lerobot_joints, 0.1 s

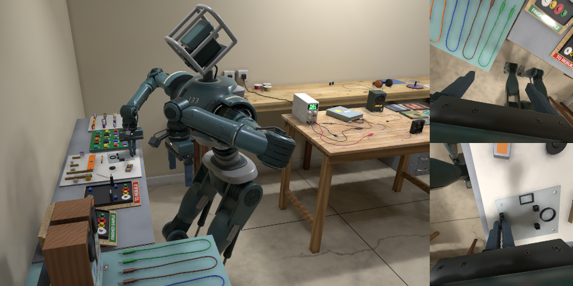R joints 85 96 -110 137 -109 72 143, 256 -356 23, 0 0 -100, 99 -16 0, 6. L joints 125 79 -101 136 -68 101 -121, 283 289 232, 0 0 -100, 0 -100 0, 110. Torso joints 379. Base. Camera 647 1144 755, -45 -79 -41, -87 49 0
{"right_j1.pos": 84.9, "right_j2.pos": 95.6, "right_j3.pos": -110.4, "right_j4.pos": 136.7, "right_j5.pos": -108.8, "right_j6.pos": 72.4, "right_j7.pos": 143.4, "right_grip.pos": 5, "left_j1.pos": 124.7, "left_j2.pos": 79.1, "left_j3.pos": -101.0, "left_j4.pos": 136.3, "left_j5.pos": -68.3, "left_j6.pos": 101.2, "left_j7.pos": -121.2, "left_grip.pos": 100, "t1.pos": 379.0, "forward.pos": 0.0, "left.pos": 0.0, "turn_left.pos": 0.0}

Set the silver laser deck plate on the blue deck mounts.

{"right_j1.pos": 84.9, "right_j2.pos": 95.6, "right_j3.pos": -110.4, "right_j4.pos": 136.8, "right_j5.pos": -108.8, "right_j6.pos": 72.4, "right_j7.pos": 143.4, "right_grip.pos": 0, "left_j1.pos": 124.8, "left_j2.pos": 79.1, "left_j3.pos": -101.0, "left_j4.pos": 136.3, "left_j5.pos": -68.3, "left_j6.pos": 101.2, "left_j7.pos": -121.2, "left_grip.pos": 100, "t1.pos": 379.0, "forward.pos": -0.1, "left.pos": 0.1, "turn_left.pos": 0.0}
